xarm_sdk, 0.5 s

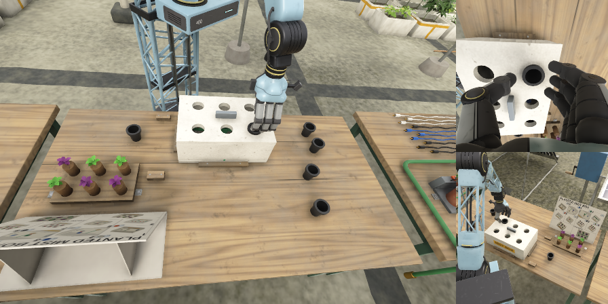R 655 -238 190, 5 -5 -100, 69 -72 7, 65, tips 0 -43 176, 30 39 178, 0 46 179, -30 38 178. Camera 859 -771 716, -30 51 -81, 77 63 12
arm.set_servo_cartesian([654.7, -237.6, 190.0, 176.1, 0.1, 43.8])
arm.set_gripper_position(365)
arm.move_thumb(0.0, -43.0, 175.6)
arm.move_index(30.3, 38.5, 177.6)
arm.move_middle(0.0, 45.6, 178.6)
arm.move_ring(-30.3, 38.5, 177.5)

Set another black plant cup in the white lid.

arm.set_servo_cartesian([714.0, -124.5, 183.0, 177.2, 0.1, 44.3])
arm.set_gripper_position(503)
arm.move_thumb(0.0, -57.0, 175.8)
arm.move_index(30.3, 54.4, 177.7)
arm.move_middle(0.0, 56.1, 178.0)
arm.move_ring(-30.3, 54.4, 178.5)
